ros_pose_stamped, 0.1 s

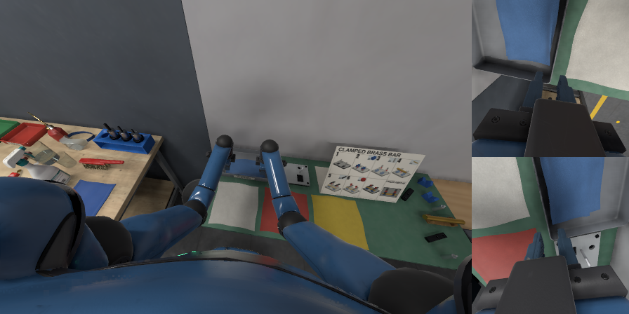R 571 -69 972, 9 0 -100, 100 0 9, 26. L 571 129 971, 9 0 -100, -100 1 -9, 26. Base. Head 9 54. Camera 102 11 1731, 57 9 -81, 15 -99 0
right_pose: {position: {x: 0.5710, y: -0.0692, z: 0.9725}, orientation: {x: 0.708, y: 0.705, z: 0.031, w: 0.031}}
right_gripper: {position: 0.0261}
left_pose: {position: {x: 0.5711, y: 0.1287, z: 0.9714}, orientation: {x: -0.704, y: 0.709, z: -0.033, w: 0.031}}
left_gripper: {position: 0.0262}
base: {forward: 0.0000, left: 0.0000, turn_left: 0.000}
head: {pan: 0.150, tilt: 0.950}

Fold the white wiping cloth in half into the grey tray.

right_pose: {position: {x: 0.5598, y: -0.0659, z: 0.9681}, orientation: {x: 0.708, y: 0.705, z: 0.027, w: 0.029}}
right_gripper: {position: 0.0301}
left_pose: {position: {x: 0.5600, y: 0.1311, z: 0.9670}, orientation: {x: -0.704, y: 0.709, z: -0.030, w: 0.028}}
left_gripper: {position: 0.0302}
base: {forward: 0.0000, left: 0.0001, turn_left: 0.000}
